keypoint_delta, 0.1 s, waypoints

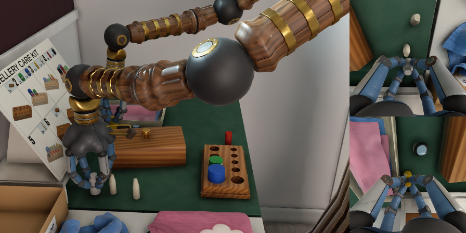R -221 586 1205, -13 99 0, -74 -9 -67, 12, tips 0 -16 179, 17 0 179, 0 16 179, -15 0 178. L -223 606 857, -1 100 0, 67 0 -74, 22, tips 0 21 178, 21 0 179, 0 -21 179, -21 0 179. Base. Camera 652, 0 44 90, 100 1 0

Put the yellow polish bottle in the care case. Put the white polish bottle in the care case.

R499483500493499491511502508t500511494i485500492m500485492r512500493 L500487500490500511510500489t500491496i486500493m500513493r512500494 B500500500
